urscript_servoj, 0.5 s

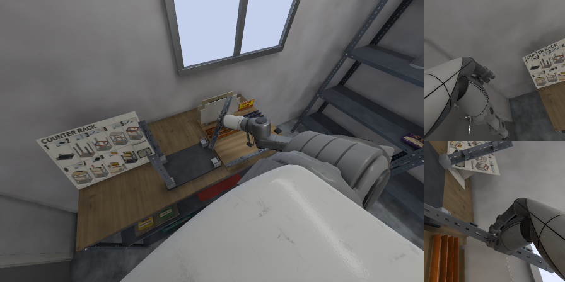R joints -28 58 -9 114 -35 -7 44, 472 -458 1023, 66 -28 -70, 65 67 36, 0, tips 17 43 134, 25 57 136, 6 57 135, -11 57 131. L joints 44 95 -8 120 90 -87 42, 536 441 1434, 0 0 -100, -100 0 0, 104, tips 9 10 133, 25 -112 135, 7 -113 135, -11 -113 131. Torso joints 901. Base. Head -42 53. Camera 108 -50 1591, 44 -40 -80, -67 -74 0
servoj([-0.4897, 1.0138, -0.1505, 1.9968, -0.6129, -0.1137, 0.7612]) # right
rq_move(255) # right
set_thumb([0.017, 0.043, 0.134]) # right
set_index([0.025, 0.057, 0.136]) # right
set_middle([0.006, 0.057, 0.135]) # right
set_ring([-0.011, 0.057, 0.131]) # right
servoj([0.7681, 1.6575, -0.1455, 2.0978, 1.5698, -1.5161, 0.7320]) # left
rq_move(0) # left
set_thumb([0.009, 0.010, 0.133]) # left
set_index([0.025, -0.112, 0.135]) # left
set_middle([0.007, -0.113, 0.135]) # left
set_ring([-0.011, -0.113, 0.131]) # left
set_torso([0.901])
set_base([0.000, 0.000, 0.0000])
set_head([-0.7318, 0.9271])

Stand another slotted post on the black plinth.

servoj([-0.4472, 0.9303, -0.0955, 1.9716, -0.7821, 0.0798, 0.5507]) # right
rq_move(254) # right
set_thumb([0.016, 0.062, 0.126]) # right
set_index([0.023, 0.045, 0.131]) # right
set_middle([0.006, 0.053, 0.133]) # right
set_ring([-0.011, 0.054, 0.131]) # right
servoj([0.7654, 1.6589, -0.1437, 2.0982, 1.5704, -1.5144, 0.7318]) # left
set_base([0.000, 0.000, -0.0002])
